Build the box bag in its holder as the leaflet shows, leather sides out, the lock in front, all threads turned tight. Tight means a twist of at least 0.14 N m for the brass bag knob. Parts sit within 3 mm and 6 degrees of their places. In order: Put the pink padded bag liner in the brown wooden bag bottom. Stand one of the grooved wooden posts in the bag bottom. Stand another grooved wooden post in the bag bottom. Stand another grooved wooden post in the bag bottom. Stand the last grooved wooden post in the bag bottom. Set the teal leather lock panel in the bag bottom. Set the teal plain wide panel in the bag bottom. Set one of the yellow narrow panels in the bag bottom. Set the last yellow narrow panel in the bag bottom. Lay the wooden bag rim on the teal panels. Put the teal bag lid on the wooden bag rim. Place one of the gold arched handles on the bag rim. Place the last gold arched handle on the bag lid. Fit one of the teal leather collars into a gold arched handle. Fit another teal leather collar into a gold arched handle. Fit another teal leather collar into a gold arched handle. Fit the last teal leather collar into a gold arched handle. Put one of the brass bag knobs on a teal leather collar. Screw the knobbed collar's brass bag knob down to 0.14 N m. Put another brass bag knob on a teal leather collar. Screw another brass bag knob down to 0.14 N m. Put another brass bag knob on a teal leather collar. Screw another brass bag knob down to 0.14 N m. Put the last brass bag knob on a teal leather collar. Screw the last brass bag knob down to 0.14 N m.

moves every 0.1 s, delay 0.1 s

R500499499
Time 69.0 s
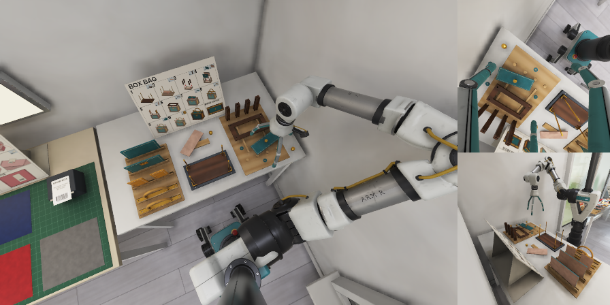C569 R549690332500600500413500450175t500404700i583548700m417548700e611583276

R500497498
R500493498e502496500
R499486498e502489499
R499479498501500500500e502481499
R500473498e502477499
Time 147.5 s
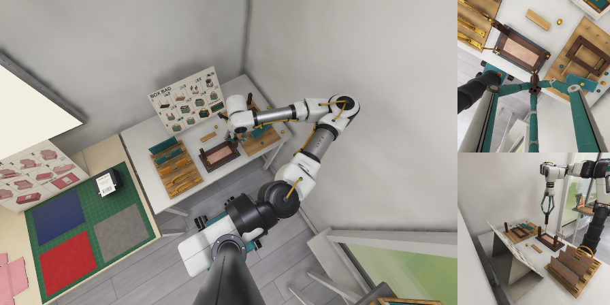C569 R512735358501600500586499551016t500489700i514508700m486508700e600649344

R500537498
R500537498
R500536499
R499532499
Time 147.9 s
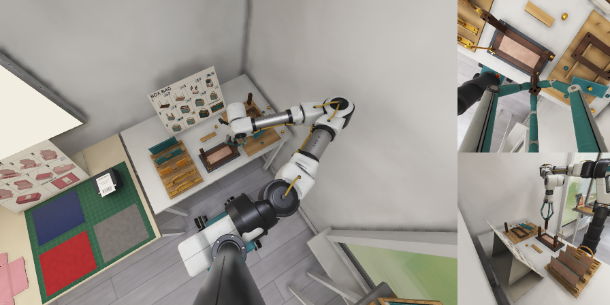C569 R512747358501600500586500551016t500489700i514508700m486508700e599654345

R499527498
R499517498
hold
hold
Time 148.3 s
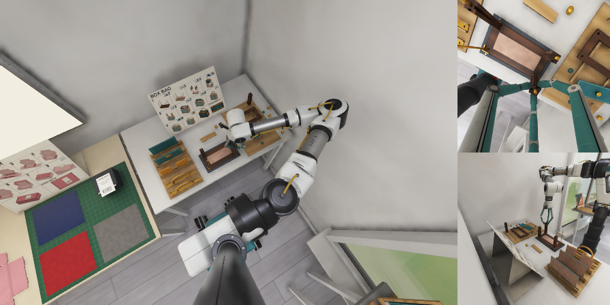C569 R512757358501600500586500551016t500489700i514508700m486508700e598657346

hold
R500499498
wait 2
R500500498
R499502498500500501500
R499505498
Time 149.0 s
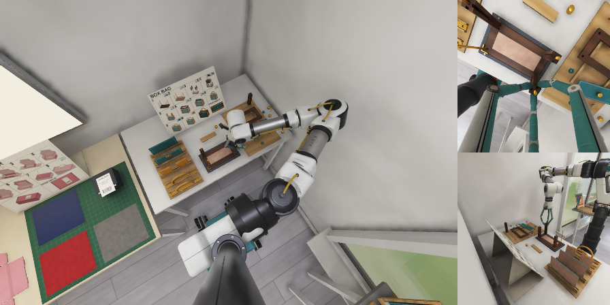C569 R512758358500600500586500551016t500489700i514508700m486508700e598657346

R500505499500500500500
R500504499500500498500
R500503499500499497500
R499503498e496499503
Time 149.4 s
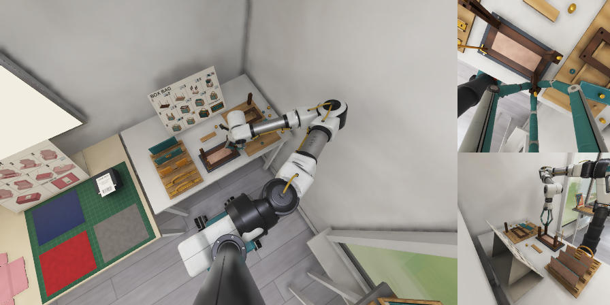C569 R512760358500600500586500551016t500489700i514508700m486508700e598658346

Re497497502
R499501499
hold
hold
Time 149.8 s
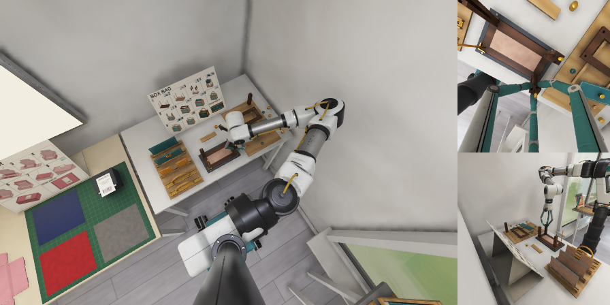C569 R512761358502600500586498551016t500489700i514508700m486508700e596658347

R500499499
hold
Rt500499500i499500500m501500500
Rt500499500i499500500
Ri500500499m500500499
Ri501500500m499500500
Rt500499500i501501500m499501500
Rt500497500i502501500m498501500
Rt500493500i504503500m496503500
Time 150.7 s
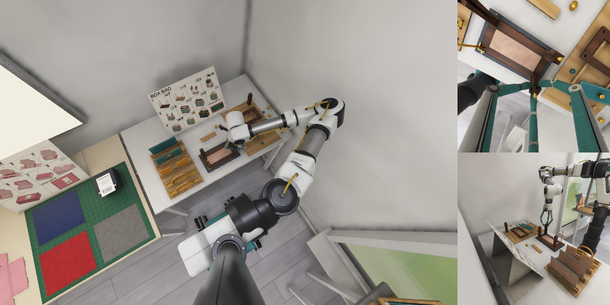C569 R512761358502600500586498551020t500488700i516509700m484509700e596657347

Rt500488500i508505500m493505500
Ri505503500m495503500
Ri502501500m499501500
hold
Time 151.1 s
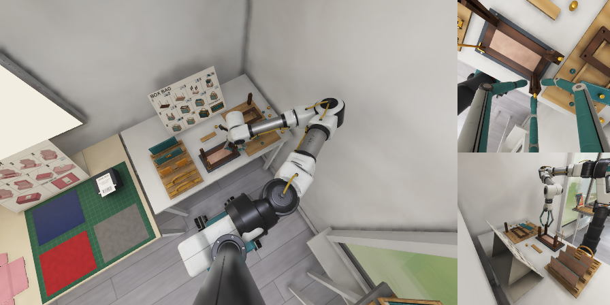C569 R512761358502600500586498551039t500476700i523513700m477513700e596657347

hold
R500486498t500499500m499500500
R500473499
R501461506
R504460514
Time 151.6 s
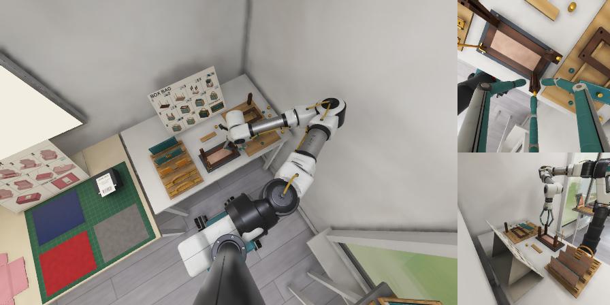C569 R513758358502600500586498551039t500474700i523513700m477513700e597657346

R509471532500501500500
R513486548
R516498559
R518502564
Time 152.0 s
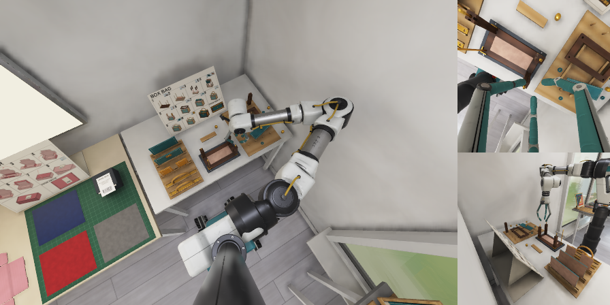C569 R515748367502600500586498551040t500474700i523513700m477513700e600653345

R518502564e496495504
R518501563
R518501564501500501500
R518502564
